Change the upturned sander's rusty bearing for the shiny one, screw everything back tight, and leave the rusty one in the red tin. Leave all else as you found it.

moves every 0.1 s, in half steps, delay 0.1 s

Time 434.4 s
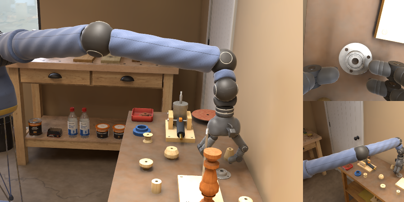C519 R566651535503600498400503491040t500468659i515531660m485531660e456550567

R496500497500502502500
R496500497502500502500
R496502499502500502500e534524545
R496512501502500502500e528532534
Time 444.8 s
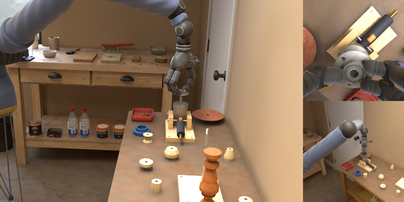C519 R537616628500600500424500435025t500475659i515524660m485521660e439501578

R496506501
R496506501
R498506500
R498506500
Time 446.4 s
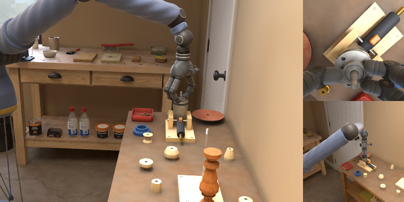C519 R537625628500600500424500435025t500475659i515524660m485521660e442506577

R498506500
R496506499
hold
hold
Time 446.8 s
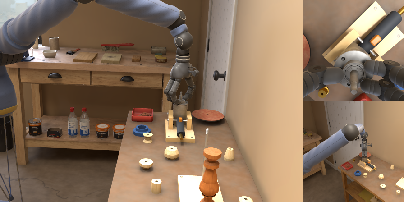C519 R537627628500600500424500435025t500475659i515524660m485521660e442507576

Rt500508497i500491495m500493497
R498496500500498500500t500503499i500496499m500497499
Rt500499500i500501500m500501500
R498492500t500498500i500502500m500502500
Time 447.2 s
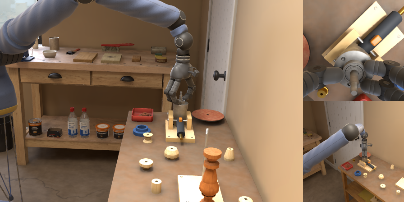C519 R537627628500600500425500434026t500474659i515524660m485521660e442507577

R496476499t500497500i500503500m500504500
R496452499t500496500i500504500m500505500
R494424499498502498500t500494500i500506500m500508500
R490410501499500494500
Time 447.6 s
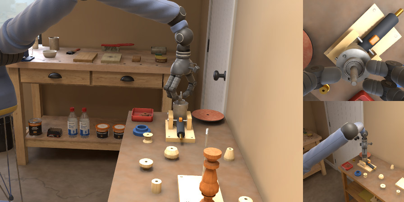C519 R537621627500600500425500434033t500470659i515528661m485526660e441504577

R474434498498498484500m500505500e452458485
R456470494497496475500t500499499e430454468
R443496488496496471500e424464453
R437508487496496469500e430486440
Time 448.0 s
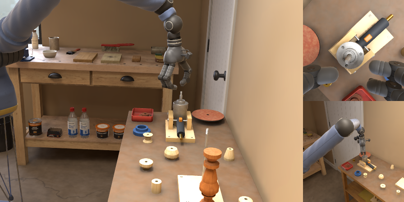C519 R531610627514599498427509433042t500467659i515532660m485531660e429494574

R431522488495494467500
R419534489492490469500
R409540487491486475500
R405542485490484484500
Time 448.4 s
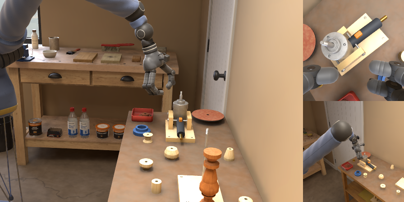C519 R517616624537593495435522427042t500467658i515532660m485532660e413491561

R405546485489486494500
R405548485490486501500
R411544484492488501500e476518468
R419536485494492499500e483542451
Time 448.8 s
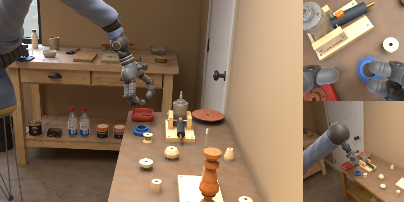C519 R497626621543590492445519419042t500467658i515532660m485532660e403490555

R435526489496496497500e487538460
R452518493497498495500
R470510496
hold
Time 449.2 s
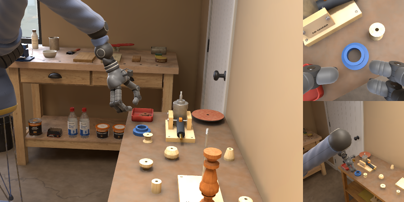C519 R485632618546588491448519417042t500467658i515532660m485532660e399495548

hold
hold
hold
hold
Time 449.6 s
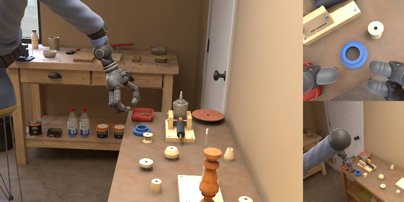C519 R484632618545589491448518417042t500467658i515532660m485532660e398495548

hold
R497496504
hold
R498498502
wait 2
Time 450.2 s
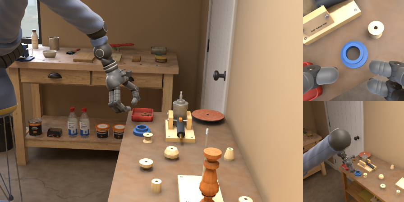C519 R484632618545589491448518417042t500467658i515532660m485532660e399495548

Rt500500501
Rt500493508i500507507m500507507
Rt500478517i500525517m500525517
Rt500455519i500546518m500546519
Rt500455512i500550510m500550511
Rt500463502
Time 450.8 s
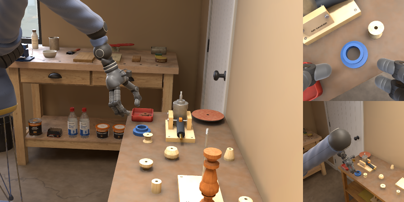C519 R484632618545589491448518417087t500446675i515555676m485555676e399495548

Rt500481497i500517498m500516498
Rt500491498m500505499
hold
R500498500t500504500i500495501m500497500
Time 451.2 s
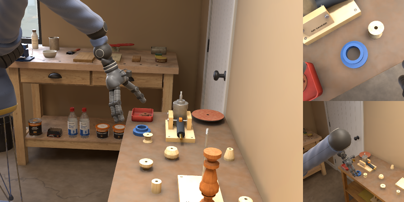C519 R484632618545589491448518417152t500409677i515590678m485590678e399495548

R508504499501500504500t500512500i500487500m500488500
R518510499503500510500
R525514495502500516500t500510499i500490499m500490499
R529512494503500521500t500508499i500489499m500490499
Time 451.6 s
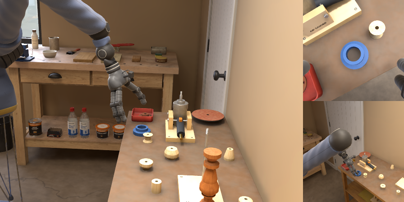C519 R486634618542590492447517417139t500418677i515579678m485580679e401496548

R529508496505500523500t500507500i500488500m500489500
R525508495507500525500t500506500i500487500m500488500
R521510495505498525500t500506500i500487500m500488500
R519512497505498525500t500507500i500488500m500488500
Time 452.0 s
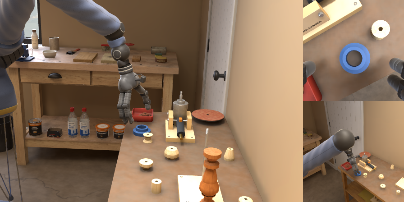C519 R492636617528596494445511417120t500426677i515568678m485570678e407499549

R516516498505500523500t500507500i500494500m500490500
R515520496503500521500t500508500i500496500m500495500
R510528497503500519500t500509500m500497500
R506532499504500517500t500503500m500499500
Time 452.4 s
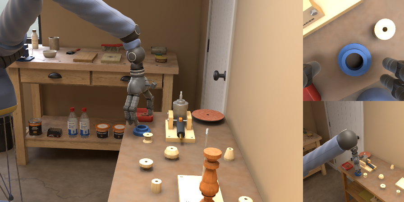C519 R496641616508600498444503417099t500435677i515557678m485556678e415503552

R500536498503500510500t500502500i500495500m500494500
R498534498t500501500i500499500m500499500
R496530499t500505500
R498524502t500508500i500496500m500496500
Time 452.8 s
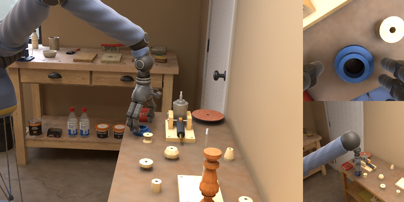C519 R497649616500600500444500417091t500439677i515553678m485553678e422508554

R498518502t500503500i500501500m500501500
R498514500t500501500
R496506499
hold
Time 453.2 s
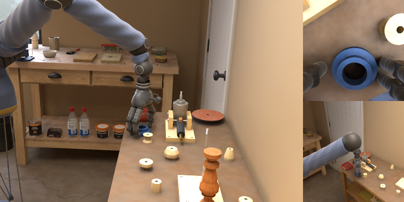C519 R497654616500600500444500417086t500445677i515553678m485553678e424511554

R498498500500500500500
Rm500502500
R498498500t500504500i500495500m500496500
Rt500505500m500495500
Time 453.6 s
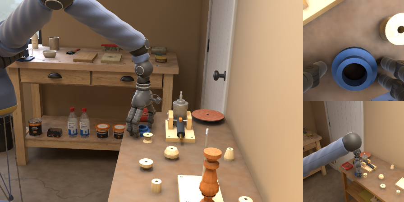C519 R497654616500600500444500417087t500444677i515554678m485554678e425511554

Ri500495500
Rt500505500i500495500m500495500
Rt500505500i500495500m500495500
Rt500505500i500495500m500495500
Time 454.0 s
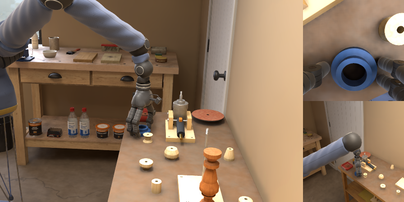C519 R497654616500600500444500417076t500450677i515548678m485550678e425511554

Rt500505500i500495500m500495500
Rt500505500i500495500m500495500
Rt500499500i500500501m500495500
Rt500501499m500499500
Rt500507499i500495500m500496500
Rt500515498i500491499m500492499
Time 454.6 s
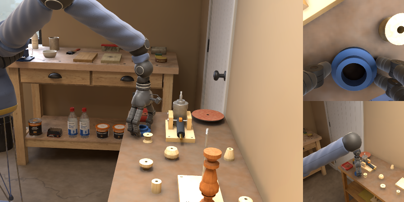C519 R497654616500600500444500417070t500452677i515546678m485545678e425511554

R498494500t500518497i500487498m500488498
R498474500
R498448500500498498500t500517497i500485498m500486498
R496424501498488488500
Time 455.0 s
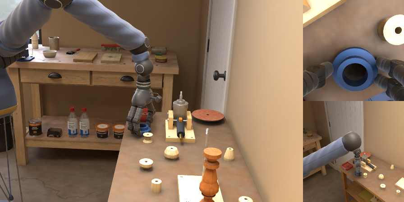C519 R497651616500600500444500417067t500456676i515545678m485545678e424510554

R497410504493478475500
R503410505490468468500
R511418508487460466500
R523420509480446467500
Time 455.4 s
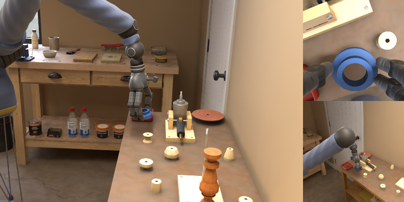C519 R498635616515599497457504410066t500456676i515545678m485545678e412498553

R535416511474434470500
R548416515471422480500
R558422516469416494500
R568432518471418508500
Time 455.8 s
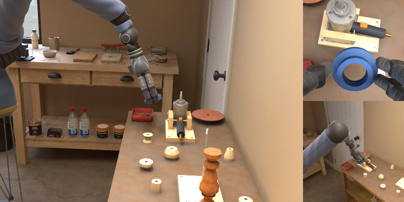C519 R508616619539592493512488401066t500456676i515545678m485545678e403488557

R576440521475422521500
R572452520484436528500e562492561
R564466517492452529500e573510553
R555478514496464526500e575512557
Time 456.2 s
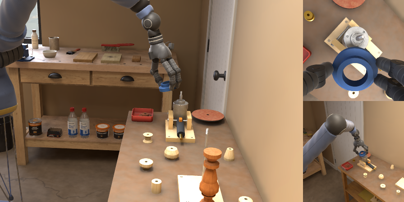C519 R523605623525597497562482423066t500456676i515545678m485545678e410482569

R543486510497476520500e563506555
R531492508500484516500e551500558
R525496508500488514500e543490569
R525498506500490512500e537474594
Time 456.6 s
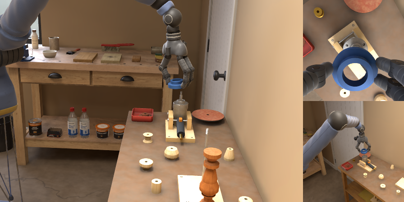C519 R532604626510600499576492435066t500456676i515545678m485545678e422482581

R525508506500490512500e536476600
R517534506501490510500e544500575
R510558501501492506500e547522539
R502560498502496502500
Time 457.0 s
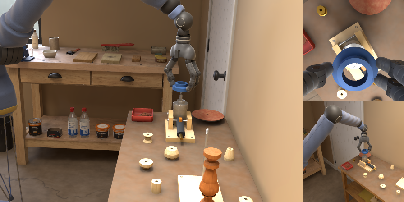C519 R537609627500600500581499441066t500456676i515545678m485545678e429477600

R498548498
R494534499
R496520501
hold
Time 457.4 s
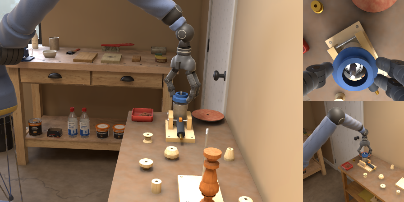C519 R537620627500600500582500442066t500456676i515545678m485545678e434482601

hold
hold
hold
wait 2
R496496497
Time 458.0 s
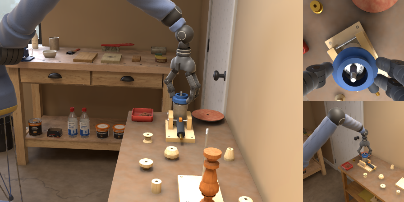C519 R538620627500600500582500442066t500456676i515545678m485545678e435482600

hold
hold
hold
R496498501
R495500503
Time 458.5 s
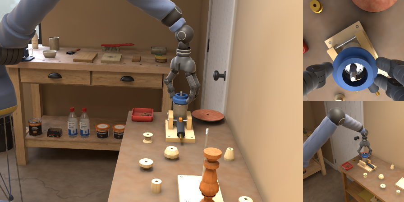C519 R537620627500600500582500442066t500456676i515545678m485545678e435482600

R495504503498494500500
R496504501498484500500e512490544
R498504502500476500500e508474576
R496502501500474500500e505472592
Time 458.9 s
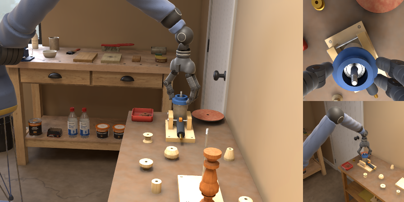C519 R537622627500600499586500449066t500456676i515545678m485545678e435481604

R494504501500474500500e509480592
R494506499502474498500e511488592
R496504497502478498500e514496577
R496500497500488500500
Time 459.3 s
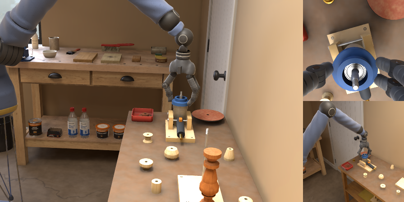C519 R537624628500600499593500464066t500456676i515544678m485545678e435474625

hold
hold
R498498500502544498500
R498498500502590498500t500518497i500484497m500485498
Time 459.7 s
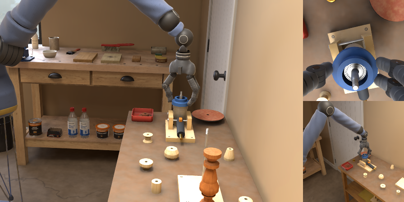C519 R537624628500600499594500465066t500456676i515545678m485545678e435473630

R498498500502608500500
R500498500500610500500
R500498500500610500500
R500498500500610500500
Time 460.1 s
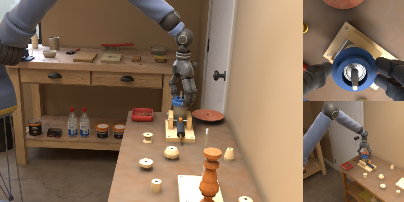C519 R538624628500600500550500413066t500456677i515544678m485545678e435476617

R500498500500610500500
R498498500500610500500
R498498498502610500500
R498498498502610500500
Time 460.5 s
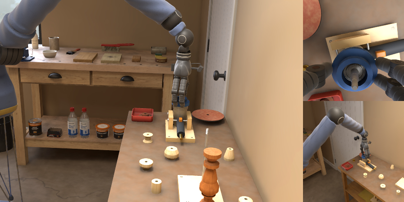C519 R538624627500600500461500408066t500455677i515544678m485545678e436482604

R498498498500610500500
R498498498500610500500
R498498498500610500500
R498498498500610500500
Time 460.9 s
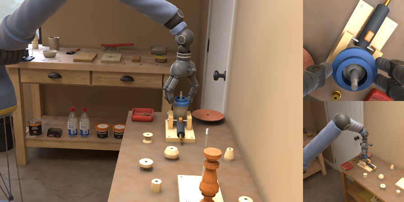C519 R538624627500600500406500466066t500455677i515544678m485545678e438490592

R498498498500608500500
R498498498500606500500
R496498497500604500500
R496498497500604500500
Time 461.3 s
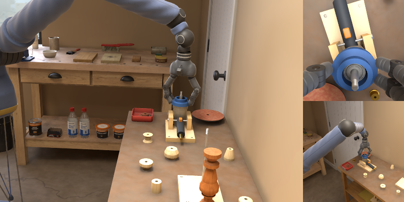C519 R538624627500600500410500544066t500456677i515544678m485545678e440500582

R496498497500604500500e518546474
R496498499500602500500
R496498499500600500500
R496498499500600500500
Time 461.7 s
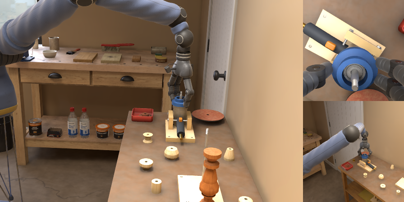C519 R537624627500600500458500591066t500456677i515544678m485545678e442509574

R496498499500600500500
R496498499500600500500e516540488
R496498499502600500500
R496498501502600500500
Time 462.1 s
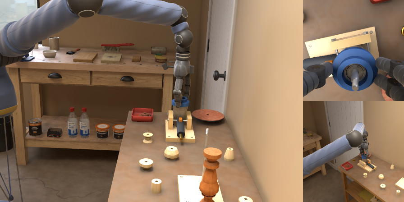C519 R537624627500600500539500592066t500456677i515544678m485545678e444517570

R498498502500600500500
R498498502500596500500e512520502
R498498502500590500500e503496508
R498498502502588500500
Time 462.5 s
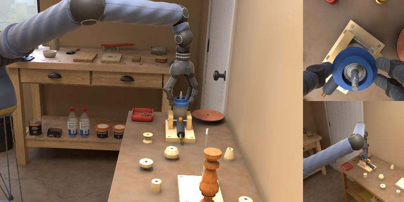C519 R537624627500600500590500543066t500456677i515544678m485545678e446523567

R498498502502588498500e509522495
R498498500502588498500e506506501
R498498500500588500500e505496509
R498498502500588500500
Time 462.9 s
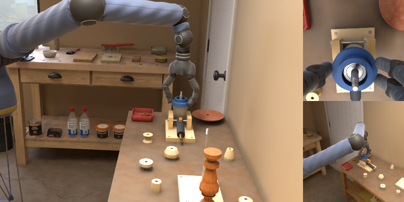C519 R537624628500600500598500479066t500456677i515544678m485545678e446524567

R498498502500568498500
R498498500500532498500
R496498499500508500500
hold
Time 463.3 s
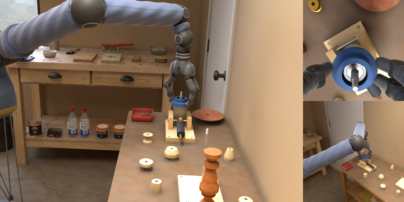C519 R537624628500600500582500443066t500456677i515544678m485545678e446526567

hold
R496496499
hold
R496496499500500500500
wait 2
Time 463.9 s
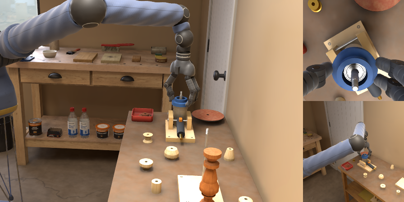C519 R537624628499600500582501442066t500456677i515544678m485545678e447526567

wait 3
R496498499500498498500t500513498i500489499m500490499e503498505
Rt500504500i500497500m500497500e499488508
R496498499500498498500t500499500i500501500m500501500e500484512
R498498500500496500500t500498500i500502500m500502500e502488512
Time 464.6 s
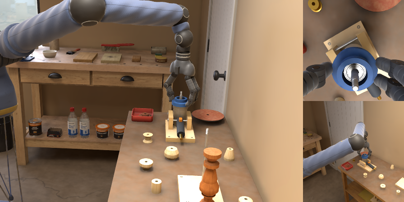C519 R537624628500600500582500443066t500456677i515544678m485545678e446524567

Rt500496500i500503500m500503500e505502505
R498498500500492500500t500495500i500504500m500504500e506516497
R496498499500458500500t500494500i500504500m500504500
R496496497500420500500t500497500i500502500m500502500
